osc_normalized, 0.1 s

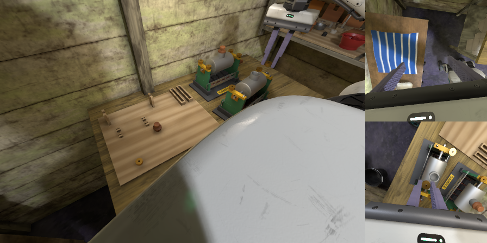R 261 -661 238, 0 1 -100, 99 15 0, 25. L 466 398 295, 0 0 -100, 0 -100 0, 128. Base. Head -46 50. Camera 123 -55 527, 45 -46 -77, -72 -70 0

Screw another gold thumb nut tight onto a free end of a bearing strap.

[-0.022, -0.114, -0.015, -0.002, 0.000, 0.114, 0.69, 0.000, 0.000, 0.000, 0.000, 0.000, 0.000, -1.00, 0.000, 0.000, 0.000, 0.000, 0.000]
